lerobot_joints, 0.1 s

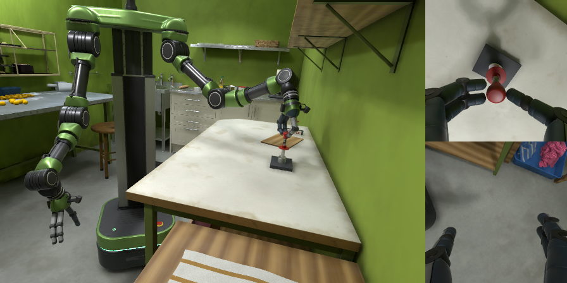R joints 10 24 45 13 -95 -6, 563 -246 585, 29 20 -94, 95 -21 24, 126, tips 0 -75 146, 12 74 147, -12 74 147. L joints 39 50 67 28 -88 139, 641 613 981, -1 -1 -100, 99 -14 -1, 27, tips 0 23 129, 12 -22 131, -12 -21 130. Torso joints 557. Base. Camera 1463 39 1236, -91 28 -30, 28 96 7
{"right_j1.pos": 10.0, "right_j2.pos": 23.8, "right_j3.pos": 45.3, "right_j4.pos": 12.7, "right_j5.pos": -95.1, "right_j6.pos": -6.2, "right_grip.pos": 100, "right_thumb_x.pos": 0.0, "right_thumb_y.pos": -74.9, "right_thumb_z.pos": 145.6, "right_index_x.pos": 11.5, "right_index_y.pos": 73.6, "right_index_z.pos": 146.7, "right_middle_x.pos": -11.5, "right_middle_y.pos": 73.6, "right_middle_z.pos": 146.7, "left_j1.pos": 39.3, "left_j2.pos": 50.1, "left_j3.pos": 66.7, "left_j4.pos": 28.0, "left_j5.pos": -88.0, "left_j6.pos": 139.3, "left_grip.pos": 22, "left_thumb_x.pos": 0.0, "left_thumb_y.pos": 22.9, "left_thumb_z.pos": 129.2, "left_index_x.pos": 11.5, "left_index_y.pos": -21.9, "left_index_z.pos": 130.6, "left_middle_x.pos": -11.5, "left_middle_y.pos": -21.4, "left_middle_z.pos": 130.3, "t1.pos": 556.8, "forward.pos": 0.0, "left.pos": 0.0, "turn_left.pos": 0.0}

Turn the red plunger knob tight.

{"right_j1.pos": 10.0, "right_j2.pos": 23.8, "right_j3.pos": 45.2, "right_j4.pos": 12.7, "right_j5.pos": -95.1, "right_j6.pos": -6.2, "right_grip.pos": 100, "right_thumb_x.pos": 0.0, "right_thumb_y.pos": -74.8, "right_thumb_z.pos": 145.6, "right_index_x.pos": 11.5, "right_index_y.pos": 73.6, "right_index_z.pos": 146.8, "right_middle_x.pos": -11.5, "right_middle_y.pos": 73.6, "right_middle_z.pos": 146.8, "left_j1.pos": 36.9, "left_j2.pos": 46.9, "left_j3.pos": 72.9, "left_j4.pos": 12.2, "left_j5.pos": -81.5, "left_j6.pos": 163.4, "left_grip.pos": 21, "left_thumb_x.pos": 0.0, "left_thumb_y.pos": 21.4, "left_thumb_z.pos": 128.7, "left_index_x.pos": 11.5, "left_index_y.pos": -20.4, "left_index_z.pos": 130.1, "left_middle_x.pos": -11.5, "left_middle_y.pos": -20.4, "left_middle_z.pos": 130.3, "t1.pos": 556.8, "forward.pos": -0.1, "left.pos": 0.1, "turn_left.pos": 0.0}
